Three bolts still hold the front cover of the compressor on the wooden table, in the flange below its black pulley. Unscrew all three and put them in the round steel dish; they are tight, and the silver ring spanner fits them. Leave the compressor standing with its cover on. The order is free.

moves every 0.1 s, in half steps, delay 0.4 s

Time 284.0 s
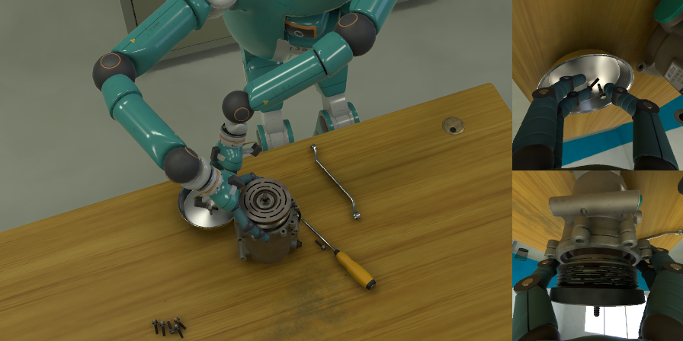C557 R482902480566575495500506600112t500438647i512570645m488564647e406862547 L460927509477588458544471415022t500518645i512474649m488483647e537858565

R491494454500506500500 L595464531e597450498
R491494454500506500500 L599472525e595460503
R491494452500506500500 L601478520e599470508
R491494452500506500500 L602482516e599474514
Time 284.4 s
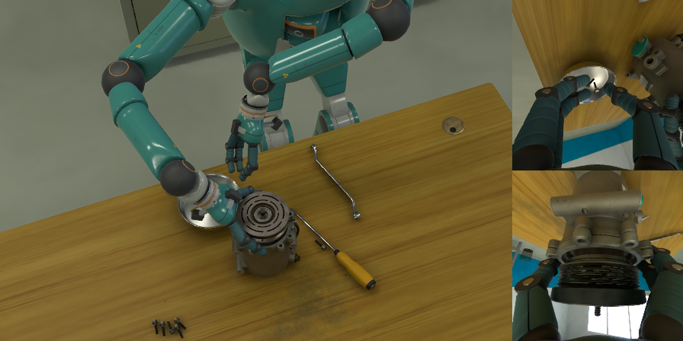C557 R481902471566575493503506600112t500438647i512570645m488564646e411863543 L474914517477587457544470415018t500518645i512482647m488483647e554843561

R491494452500506500500 L603490513e599482519
R491494454500506500500 L604492510e599486525
R491494454500508500500 L604492510e597488532
R492496460 L602492511e593490538
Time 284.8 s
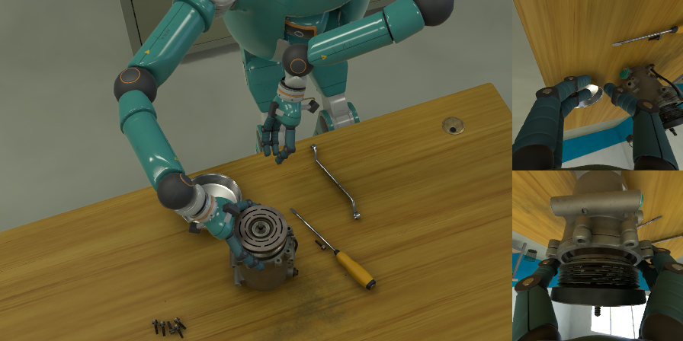C557 R479902462565575492505506600112t500438647i512570645m488564646e418864538 L496908522476587457544471415018t500518645i512482647m488483647e576833562

R493498470t500525501i500477505 L600492512502500499500e591490545
R496500482 L602492511
L603492513
L602490511
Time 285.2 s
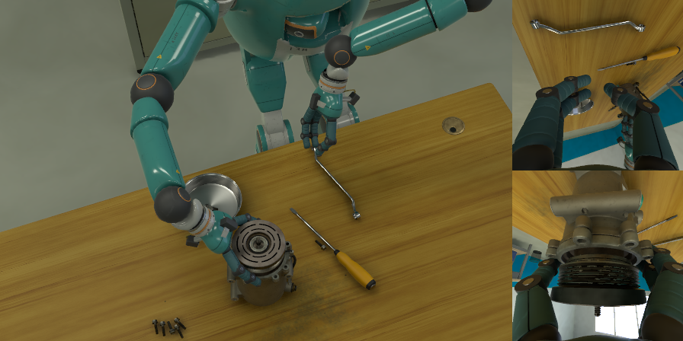C557 R478902454565575490509506599112t500438647i512570645m488564646e427864534 L518906525476587457544471415018t500518645i512483647m488483647e597830567

L602490509
L600492510e572502573
L600492510500500500500e565502578
L584492507
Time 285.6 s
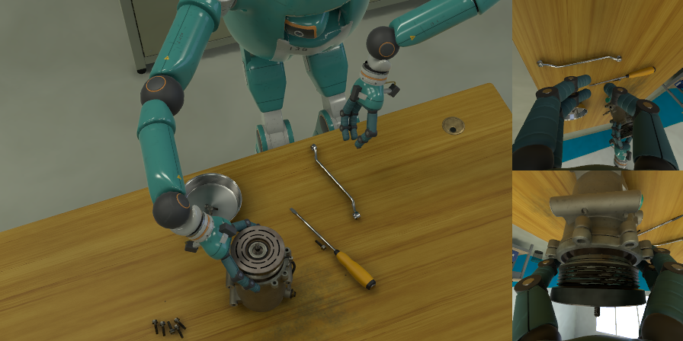C557 R478902451565575489509506599112t500438647i512570645m488564646e433864531 L541904528477588458544471415018t500518645i512483647m488483647e618829578

L562496507
L533498503
L511498500
Rt500525501i500477505
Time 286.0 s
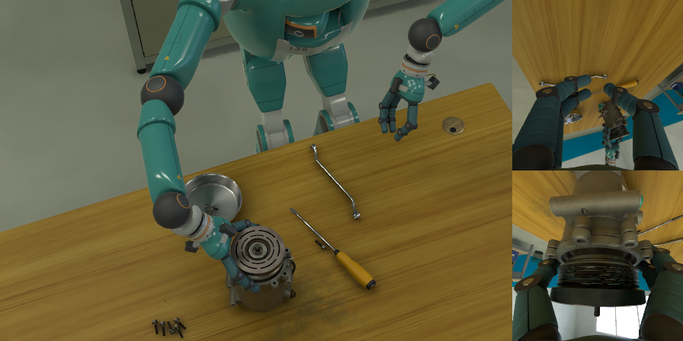C557 R478902451565575489509506599112t500438647i512570645m488564646e433864531 L563901530476588458544471415018t500518645i512483647m488483647e634830595

hold
hold
hold
hold
L499502496
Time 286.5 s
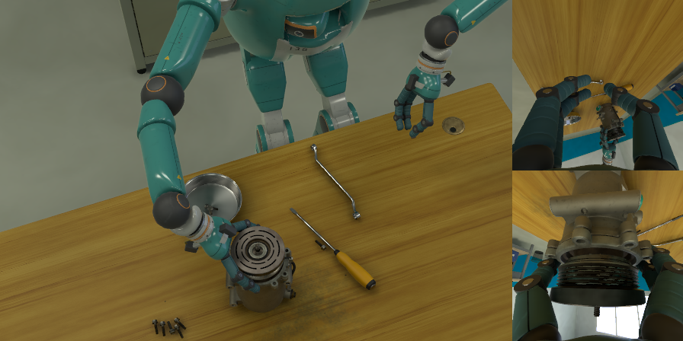C557 R478902451565575489509506599112t500437646i512569645m488563647e433864531 L569901531477588458544471415018t500518645i512483647m488483647e639831602

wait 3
R500500500500500500500
hold
R499500498
Ri500480505m500474502
R500500500
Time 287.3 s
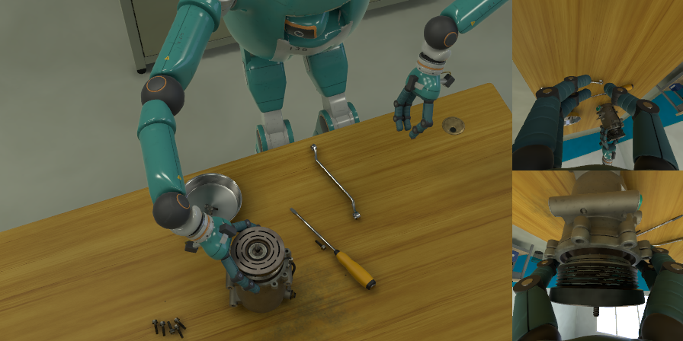C557 R478902451565575489509506599112t500437646i512568645m488563647e433864531 L569901531477588458544471415018t500518645i512483647m488483647e639831601

hold
hold
hold
Rt500522502i500484504m500480502
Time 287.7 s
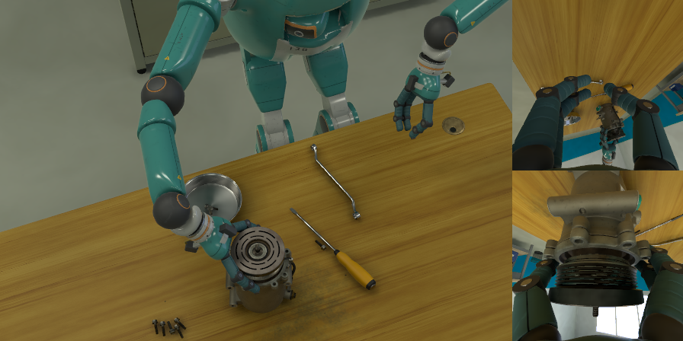C557 R478902451565575490509506599112t500436646i512567646m488561647e433864531 L569901531477588458544471415018t500518645i512483647m488483647e639831601

Rt500508502i500494502m500493501
Rt500499500i500501500m500501500
Rt500498500i500502500m500502500
Rt500498500i500503500m500504500
Rt500497500i500503500m500504500
Rt500492500i500504501m500510500
Rt500494500i500503501
hold
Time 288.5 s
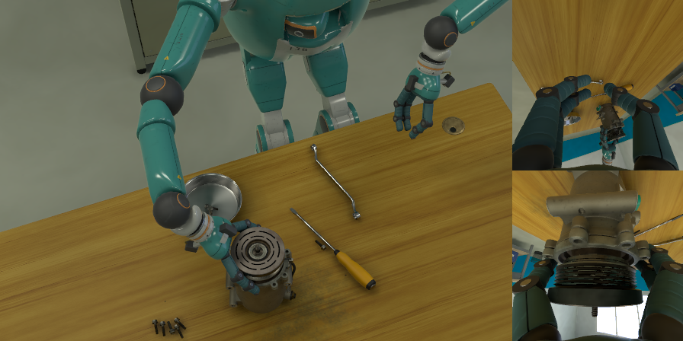C557 R478902452565575490509506599118t500432645i512571646m488563647e432864532 L569901531477588458544471415018t500518645i512483647m488483647e639831601

hold
Ri500498501
hold
Ri500497502
hold
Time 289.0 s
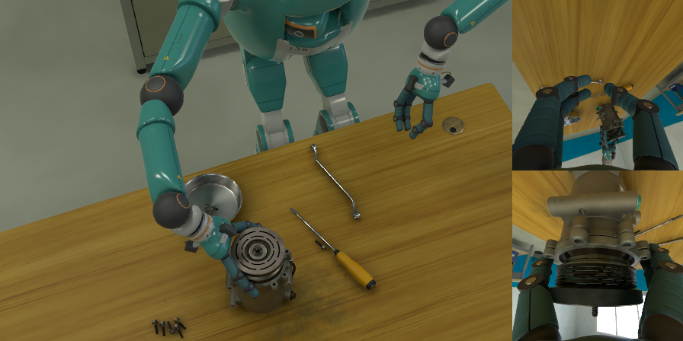C557 R478902451565575489509506599126t500425645i512577646m488573647e432864532 L569901531477588458544471415018t500518645i512483647m488483647e639831601

Ri500496502
R500500500
R490486497500502500500i500495502
R480470497t500501501i500495501
R466450500498502501500i500495501
R456438503
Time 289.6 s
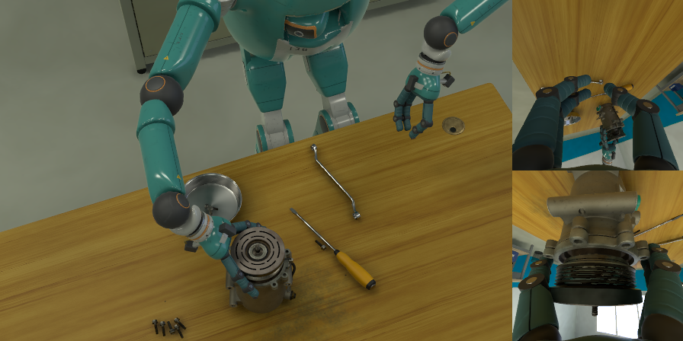C557 R477902452565575490509506599126t500424645i512577646m488574647e432864532 L569901531477588458544471415018t500518645i512483647m488483647e639831601

R455432504i500499500
R457436505i500502499
R468448506i500503499
R476464505t500500499
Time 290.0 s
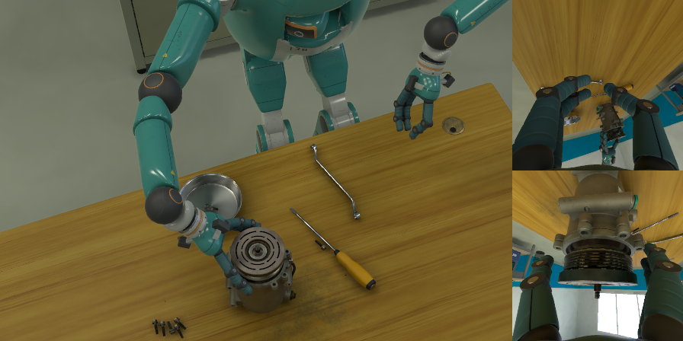C557 R473896451565575489510506599126t500425646i512572647m488574647e431860532 L569901531477588458544471415018t500518645i512483647m488483647e639831601

R488482502
hold
Rt500499500
hold
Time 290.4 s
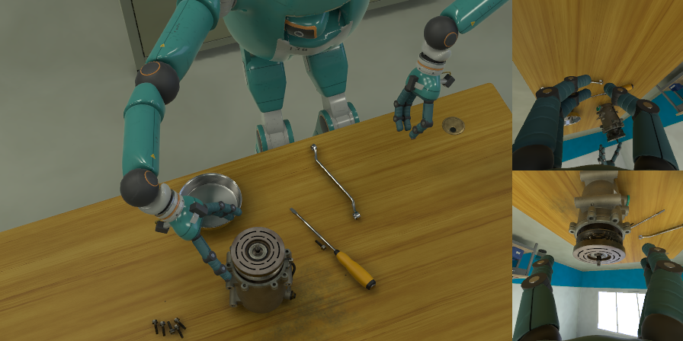C557 R464882453565575488510507599126t500425646i512572647m488574647e432853532 L569901531477588458544471415018t500518645i512483647m488483647e639831601

R501500502500498500500t500504501i500497500m500497500
R504498511498492505500t500512500i500489500m500489500
R507496525496486512500t500512500i500489500
R511496541496480517500t500510499i500490499m500490499
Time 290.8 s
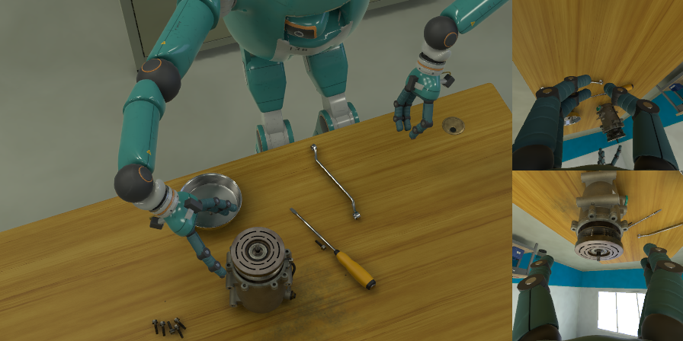C557 R463880453565575488510506599126t500425645i512573647m488574647e432851532 L569901531477588458544471415018t500518645i512483647m488483647e639831601

R514494550494474519500t500507499i500490499m500490499
R516492554492470520500t500506500i500489500m500490500
R516492554493470522500t500506500i500488500m500489500
R518494553493470522500t500506500i500488500m500488500
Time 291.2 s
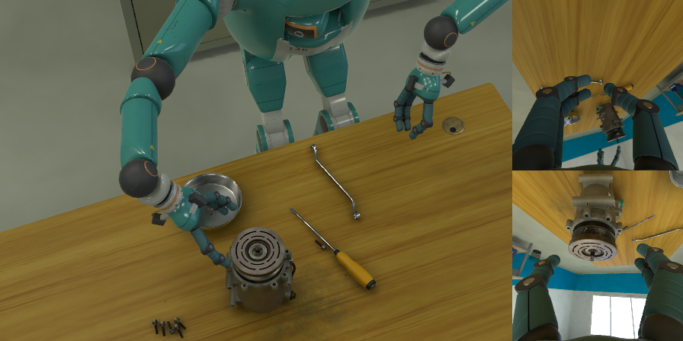C557 R464879457561579492502509600110t500436646i512563647m488563647e429851534 L569901531477588458544471415018t500518645i512483647m488483647e639831601

R519494552493470522500t500507500i500488500m500489500
R525500550493472522500t500508500i500488500m500488500
R534510545493472522500t500508500i500488500m500488500
R549522539495470521500t500509500i500488500m500488500
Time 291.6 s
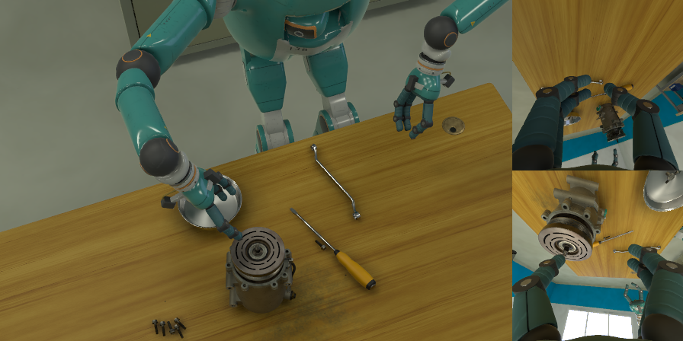C557 R467878469548588499479513597090t500444646i512550647m488551647e422849537 L569901531477588458544471415018t500518645i512483647m488483647e639831601

R561534533494470519500t500509500i500490500m500488500
R574546526492472520500t500509500i500495500m500495500
R582556521492472520500t500511500i500496500m500495500
R587558517494474519500t500512500
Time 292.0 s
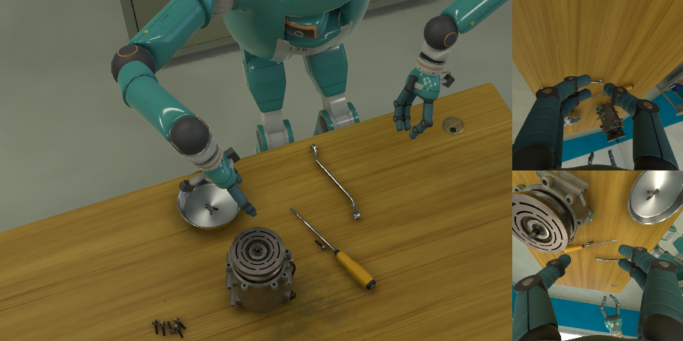C557 R473880479533594503456512589067t500452646i512536647m488537647e419848539 L569901531477588458544471415018t500518645i512483647m488483647e639831601

R587560515494474519500t500504499i500495499m500494499
R583564512492476520500t500502500i500499500m500499500
R579572505494478517500t500505499i500497499m500497499
R564580495496482512500t500514497i500492498m500492498
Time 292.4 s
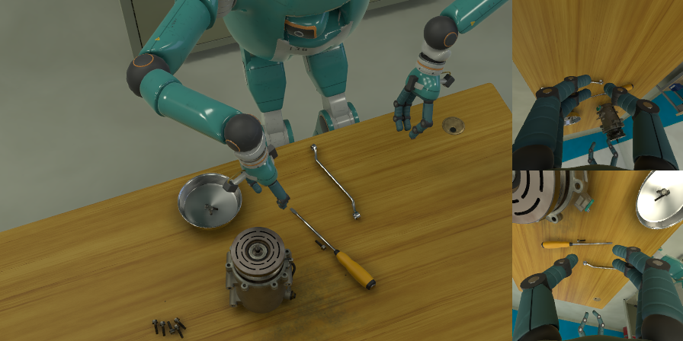C557 R490890485517598504437508577048t500464646i512529647m488529647e427850535 L569901531477588458544471415018t500518645i512483647m488483647e639831601

R549590482496488508500t500501500i500501500m500501500
R532594471497494503500t500499501 L500500500
R519592465498498501500t500495502
R510576471
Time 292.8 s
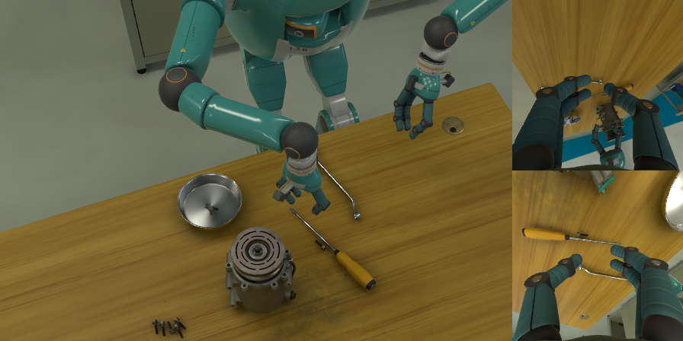C557 R507905486503600501423501564038t500470645i512526646m488526646e444855529 L569901531477588458544471415018t500518645i512483647m488483647e639831601

R507556478
R503530486m500501500
hold
hold
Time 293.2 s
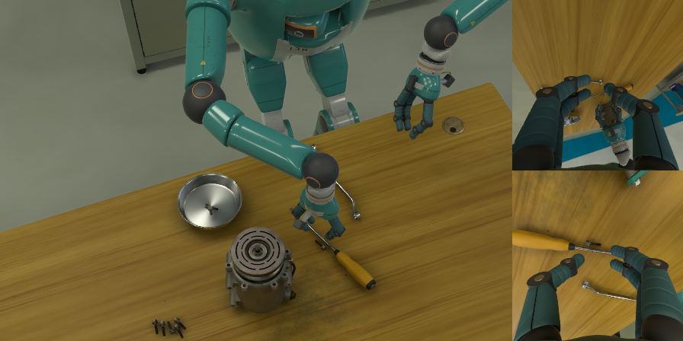C557 R513925480500600500421500561038t500472645i512526646m488526646e455864527 L569901531477588458544471415018t500518645i512483647m488483647e639831601

hold
R498510501500494500500
R498520501500490500500
R500524500
R500520500500498500500
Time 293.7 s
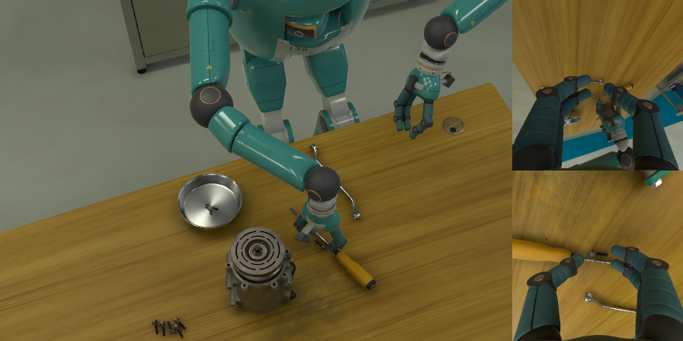C557 R514931478500600500421500561039t500471646i512527646m488527646e459868527 L569901531477588458544471415018t500518645i512483647m488483647e639831601

R501512502500498500500
hold
hold
hold
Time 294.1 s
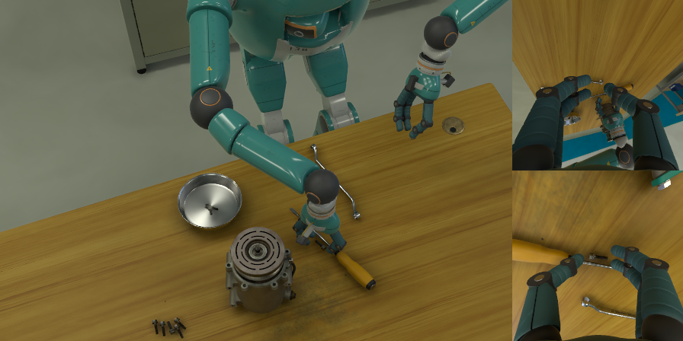C557 R514934477500600500418500558039t500471646i512527646m488527646e459870527 L569901531477588458544471415018t500518645i512483647m488483647e639831601

R500502500
R500504500
R500506500
R500506500
R500508500
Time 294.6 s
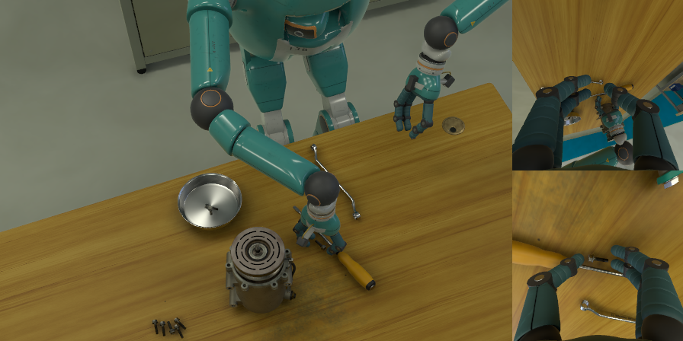C557 R514936478500600500418500557039t500471646i512527646m488527646e459870527 L569901531477588458544471415018t500518645i512483647m488483647e639831601

R500500500
hold
hold
hold
hold
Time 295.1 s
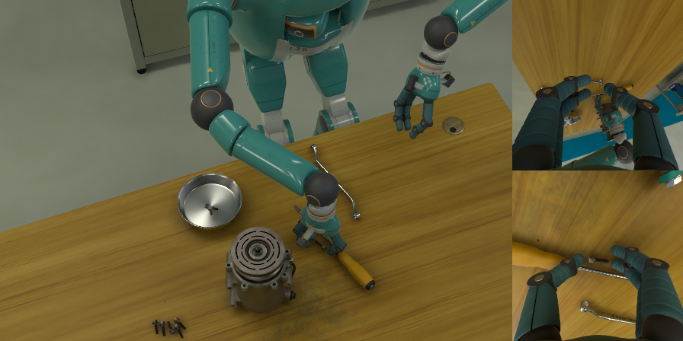C557 R514936478500600500418500557039t500472646i512527646m488527646e459871527 L569901531477588458544471415018t500518645i512483647m488483647e639831601

hold
Rt500505500i500497500m500496500
Ri500496500m500491500
R500502500t500505500i500496500m500496500
Rt500506500i500496500m500496500
Ri500496500m500496500
Ri500496500
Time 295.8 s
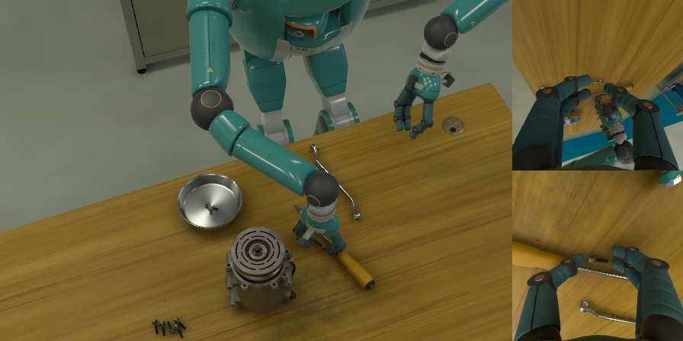C557 R514936478500600500418500557038t500472646i512527646m488527646e459871527 L569901531477588458544471415018t500518645i512483647m488483647e639831601

R498504501t500502499i500501500m500499500
R498506501t500505498i500499500m500497499
hold
Rt500506498i500498499
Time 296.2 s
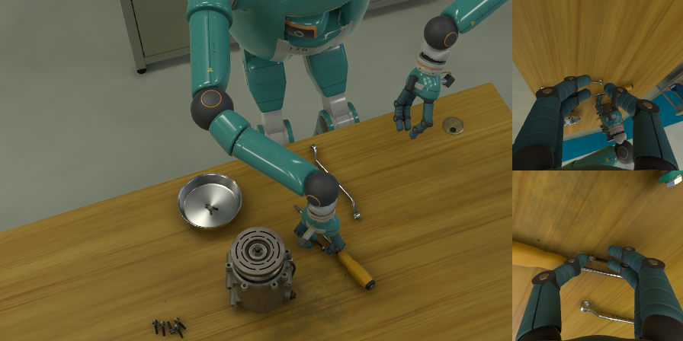C557 R514936478500600500418500557027t500478646i512522646m488522647e459871527 L569901531477588458544471415018t500518645i512483647m488483647e639831601

hold
hold
Rt500502500m500498500
Rt500499500i500501501m500499500
